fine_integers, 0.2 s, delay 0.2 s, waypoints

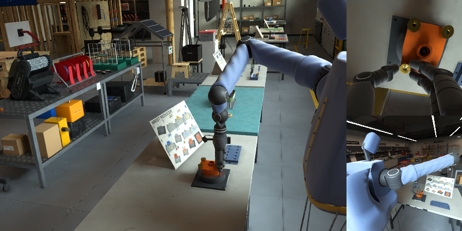R 537 -255 101, 0 0 -100, 14 -99 0, 23, tips 0 -24 176, 15 20 177, -15 23 179. Base. Camera 282 1134 871, 31 -89 -33, -95 -31 -5
53711,-25538,10133,31315,2282,17,2312,0,-2386,17630,1517,2027,17710,-1517,2324,17855,0,0,0

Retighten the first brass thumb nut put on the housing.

53693,-25584,12502,31286,2464,-19,3290,0,-3135,17630,1517,2998,17806,-1517,3125,17855,2,0,1
